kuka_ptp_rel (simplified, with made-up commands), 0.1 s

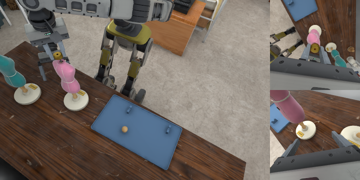R joints 76 62 -99 120 -135 28 -144, 470 -130 99, 55 54 -63, 70 -72 0, 110. L joints 117 -1 -97 49 -65 102 -78, 507 -12 341, 0 0 -100, 78 -63 0, 30. Torso joints 360. Base. Camera 794 389 794, -52 -17 -84, -43 90 8

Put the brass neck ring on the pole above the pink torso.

L: PTP_REL {A1 0.00, A2 0.04, A3 0.04, A4 0.43, A5 0.04, A6 -0.14, A7 0.37}
L: GRIP(0.0)
